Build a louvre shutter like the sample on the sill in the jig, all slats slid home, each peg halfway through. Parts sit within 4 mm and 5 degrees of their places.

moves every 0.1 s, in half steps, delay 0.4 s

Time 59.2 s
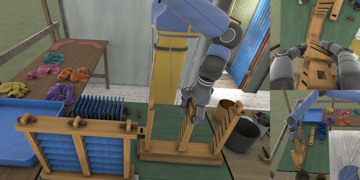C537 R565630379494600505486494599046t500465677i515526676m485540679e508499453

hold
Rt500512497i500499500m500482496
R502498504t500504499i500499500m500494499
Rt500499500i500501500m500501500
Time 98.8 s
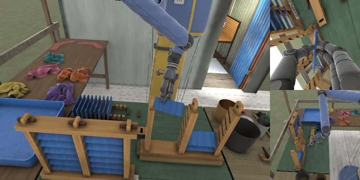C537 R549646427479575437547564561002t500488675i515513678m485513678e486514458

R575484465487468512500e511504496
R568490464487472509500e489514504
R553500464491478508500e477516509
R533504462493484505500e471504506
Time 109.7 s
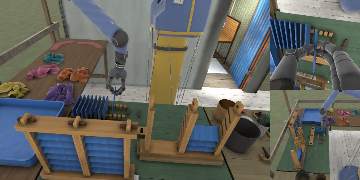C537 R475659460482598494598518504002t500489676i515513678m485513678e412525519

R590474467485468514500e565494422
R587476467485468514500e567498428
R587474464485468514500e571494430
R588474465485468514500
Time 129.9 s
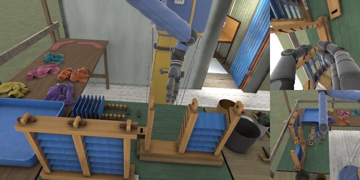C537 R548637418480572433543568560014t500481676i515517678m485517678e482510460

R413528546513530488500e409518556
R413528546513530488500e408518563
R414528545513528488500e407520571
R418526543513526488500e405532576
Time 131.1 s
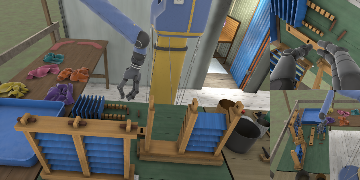C537 R489658446473593475589534530014t500481676i515517678m485517678e428520496

R415528543513528488500
R425532538511524491500
R441534531508520491500
R462538520505512494500
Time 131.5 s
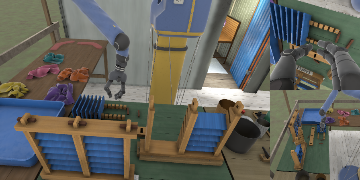C537 R469665456479597489597522512014t500481676i515517678m485517678e414522515

R480536511503506497500
R495520506
hold
R503496503
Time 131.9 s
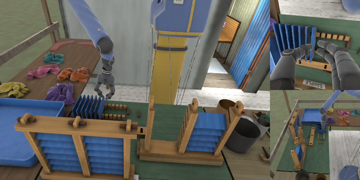C537 R454672463486599499599514497014t500481677i515517678m485517678e407526528

hold
R502500501
R499516502500502500500
R497528503
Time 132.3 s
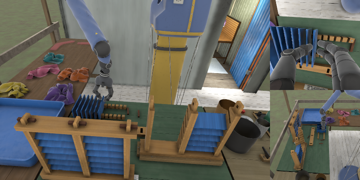C537 R452677464487599500599514496014t500481677i515517678m485517678e407528530

R497526503
R499518502499500502500
R500508503
hold
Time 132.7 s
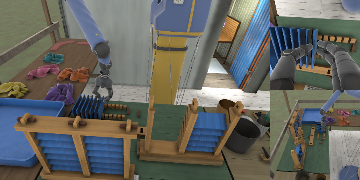C537 R451680464487599501599513495014t500481677i515517678m485517678e407529529

R500498503500500500500t500497501
Rt500502501i500496500m500496500
Rt500503501
Rt500503501
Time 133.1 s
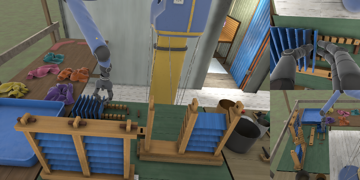C537 R451683464486599500599514495011t500483676i515517678m485517678e408531528

Ri500496500m500496500
Rt500504498i500497499m500497499
R502498501t500512494i500491496m500491496
Rt500520490i500486494m500486494
Rt500521489i500485493m500484493
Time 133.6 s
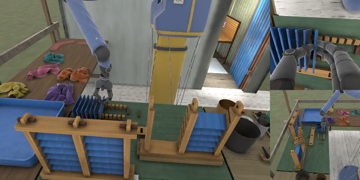C537 R451683464486599500599514495006t500486677i515514678m485514678e408531528

R502490501t500520490
R503470503
R506446502i500485494
R513422500
R524408497500498503500
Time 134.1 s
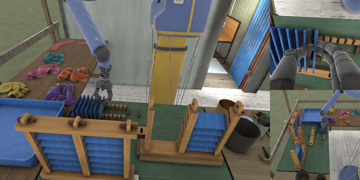C537 R451683464486599500599514495003t500488676i515513677m485513677e408531528

R546410490498490506500e503466487
R569420478492482509500e514468465
R587438467490474512500e527478441
R596452462488470514500e536486425
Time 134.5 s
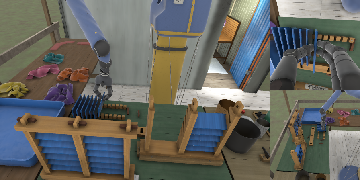C537 R452673464486599500599514495002t500488675i515513677m485513677e406528532

R598458463490468515500e545490417
R599456464487468515500e550486414
R598458466487468515500e556484416
R598458466487468515500e562486416
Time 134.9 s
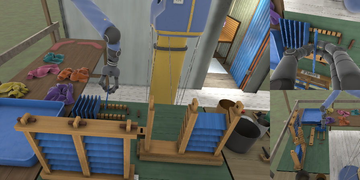C537 R465656459481598492598519506002t500488675i515513677m485513677e409521525

R598458463485468514500e566482417
R598458463485468514500
R598456463487468512500
R597460465488468514500
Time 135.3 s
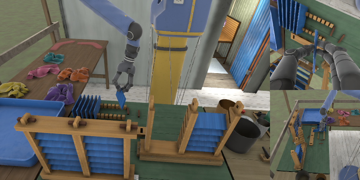C537 R486648451474594478591531527002t500488675i515513677m485513678e421517506

R597458465487468515500e584482427
R597458465485468514500e589478431
R597460465485470514500e592458437
R593460466485470514500e598446442
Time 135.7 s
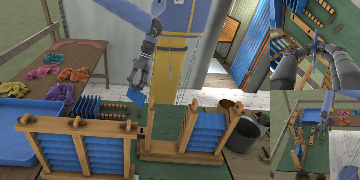C537 R507639442473588462579543544002t500488675i515513677m485513678e437513488

R591458465485470514500e592450452
R591458465487470512500e595444460
R592458463487468512500e586452468
R594458465487468515500e562488474
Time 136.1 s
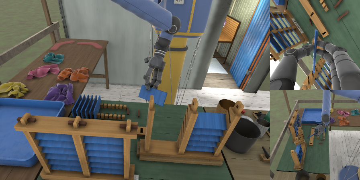C537 R527631434475581447562556556002t500488675i515513677m485513678e458506472

R594460465485468514500t500518492i500484493m500483493e547506480
R594460465485468514500e540498484
R595458463485468514500e540492487
R592460463487468512500e531494492
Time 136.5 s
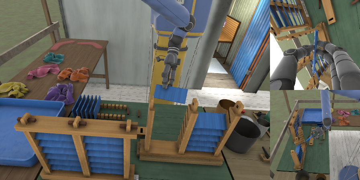C537 R547622425481572434542567561002t500488675i515513677m485513678e481494462

R582468463488472511500e511498496
R564482463491478508500e496510499
R540498463493484505500e480520501
R520510465496490502500
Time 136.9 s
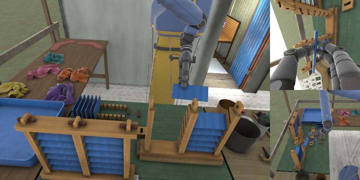C537 R567613417491564424519576562002t500488675i515513677m485513678e494493458

R508508478
R502502494498498499500
hold
hold
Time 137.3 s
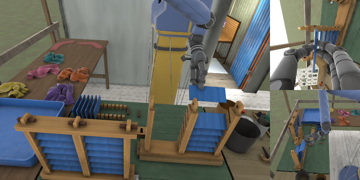C537 R582609408499558419504581558002t500488676i515513677m485513678e498492457

hold
hold
R502498504
R503500505
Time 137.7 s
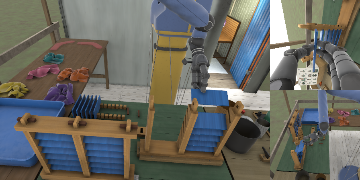C537 R583611405501557418502582557002t500488676i515513677m485513678e496494457

hold
R503498505
hold
hold
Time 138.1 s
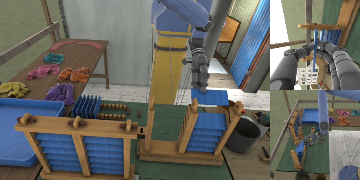C537 R583611405501557418502582557002t500488676i515513677m485513678e496495457

R504500495501498496500
R504504490501496493500
R499504489501496496500
R499502492500496497500
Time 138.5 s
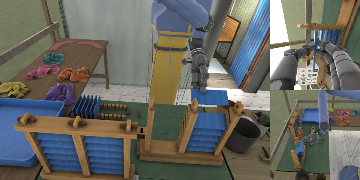C537 R583611405501557418502582557002t500488676i515513677m485513678e496495457

R501502493
R500504494
R500504494
R501504493500500500500
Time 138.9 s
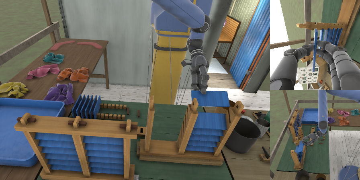C537 R583612403504558418504581558002t500488676i515513677m485513678e491496458

R505506488500502503500
R509510484502506504500
R510514479500506503500
R507516474500504503500
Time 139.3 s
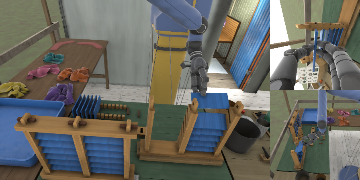C537 R582614401505558418504582558002t500488676i515513677m485513678e488497459

R502520470499502502500e507514495
R501520469
R500516476
R500510484500500500500
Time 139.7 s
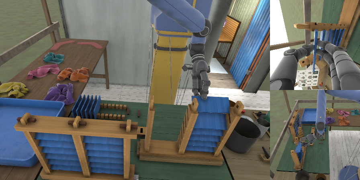C537 R583617397502558419504581558002t500488676i515513677m485513678e492500457

R501502493
R503498500
hold
hold
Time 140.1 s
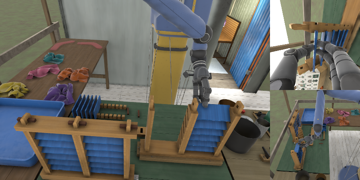C537 R583621390501558418504581558002t500488676i515513677m485513678e493503457

hold
hold
hold
R504496501
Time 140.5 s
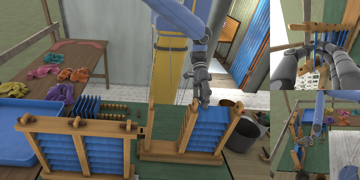C537 R583622389501558419504581558002t500488676i515513677m485513678e493503457

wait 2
R503498503
hold
Rt500509496i500492497m500491496
Rt500499500i500499500m500499500
Rt500498500i500501500m500501500
Rt500498500i500503500m500503500
Rt500498500i500503500m500503500
Ri500503500
hold
Rm500501500
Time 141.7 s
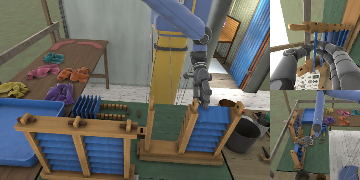C537 R583622389501558419504581558005t500486676i515513678m485513678e493503457

R503488515t500499500i500499500
R503474537t500498500i500499500
R493466557503504500500i500500501e495488503
R475468571504510498500t500498500e493486505
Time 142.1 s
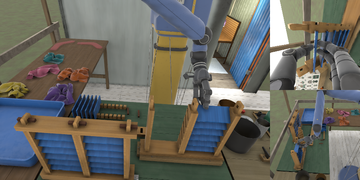C537 R583622388501558419504581558010t500484676i515517678m485516678e493503457

R453488570505518494500i500501500e483494507
R429512560511526491500e472510508
R413530552512530489500e461520511
R407536546512532489500e452520516
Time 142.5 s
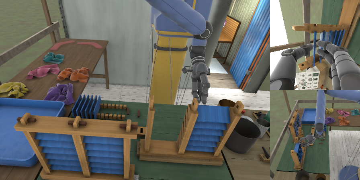C537 R581617397500559419506581559012t500482676i515517678m485517678e492501457

R407538546512532489500e446520520
R410536546513532491500e439518524
R411536548515532489500e437518527
R410534546513532488500
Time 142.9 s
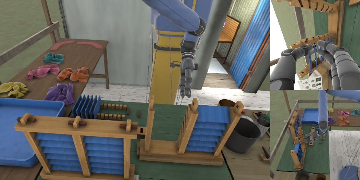C537 R564621410491565424523575562013t500481676i515517678m485517678e486501459

R410534546512530489500
R408536548513530488500
R407536546513530488500e416520552
R408534545513530488500
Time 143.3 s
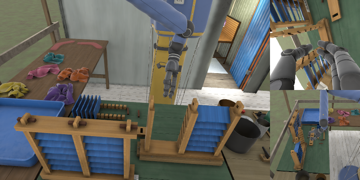C537 R544629419481573435544566561013t500481676i515517678m485517678e474505464

R410534546513530488500
R410534546513530488500
R408534545513530488500e420518568
R408534545513530488500
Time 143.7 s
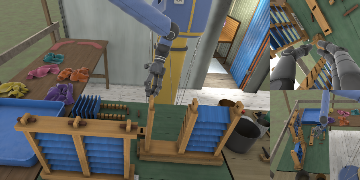C537 R523638429475581447562555555013t500481676i515517678m485517678e456509473

R411534545513530488500
R410534546513528488500
R408534545513528488500e431516583
R408534545513530488500
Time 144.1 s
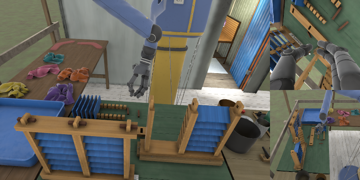C537 R502646438473588461578544544013t500481676i515517678m485517678e438513487

R410532543513530488500
R410534546513528488500
R408536545510528488500
R405534545510530488500e451536593
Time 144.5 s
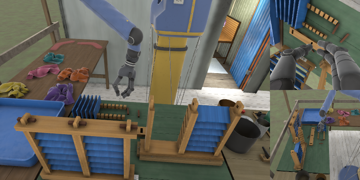C537 R482655448474594476590532529013t500481676i515517678m485517678e422517504

R412536543512528489500e462534578
R425538538511524491500e474524557
R447538525507518492500e488510529
R469544518504510495500e498516509
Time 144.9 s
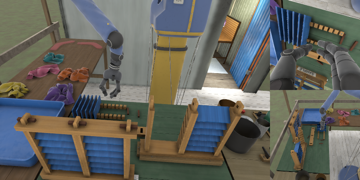C537 R461663457480597490597521511013t500481676i515517678m485517678e410521522

R487532509501504498500
R496512505500502500500
hold
R502496504
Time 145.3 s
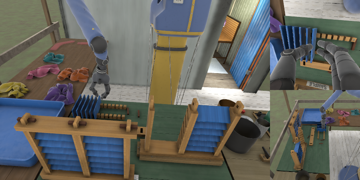C537 R446673464486599500599514496013t500481676i515517678m485517678e404526534

hold
R503504503
R502518501
R499524502
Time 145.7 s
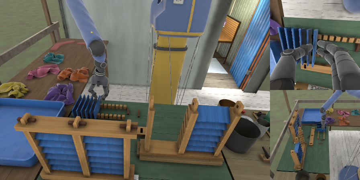C537 R445676465486599501599514495013t500481676i515517678m485517678e404528535

R499522502
R500518503
R500514503
R499508502
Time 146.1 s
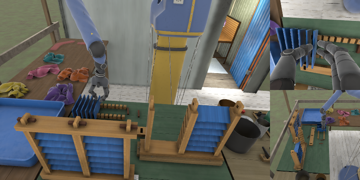C537 R445679465486599501599514495013t500481676i515517678m485517678e405529534

Rt500498501
hold
Rt500501501i500497500m500496500
Rt500502501i500496500m500495500
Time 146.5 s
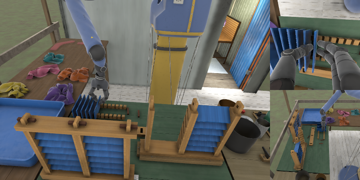C537 R444683465486599501599514495011t500483676i515517678m485517678e405531533

Rt500503501m500495500
Rt500498501i500496500m500499500
Rt500502499i500498499m500497499
Rt500510495i500492497m500491496
Rt500518491i500487494m500485493
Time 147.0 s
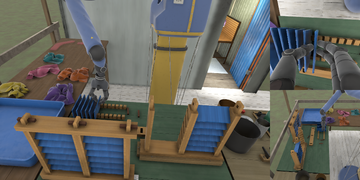C537 R444683465486599501599514495007t500485676i515515678m485515678e405531533

Rt500520490i500485493m500483492
R503492503
R503474503m500484493
R504450501
R511426499e490472518
R520412499499498502500e495468512
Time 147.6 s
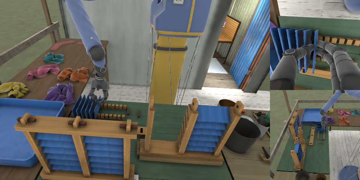C537 R444684465486599501599514495003t500487675i515513677m485513677e405531533

R540418487496490505500
R558438476494480510500
R567466468491472513500
R570488465488470514500
